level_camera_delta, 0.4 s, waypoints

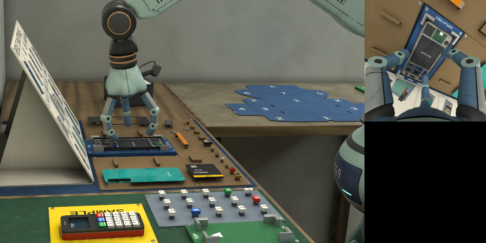R -96 385 1331, 12 98 12, 23 9 -97, 75, tips 0 -45 146, 39 23 147, -40 23 147. Base. Camera 435, 1 26 96, 100 -6 0

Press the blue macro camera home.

R499509499499499499501t500500500i500500499m500500499
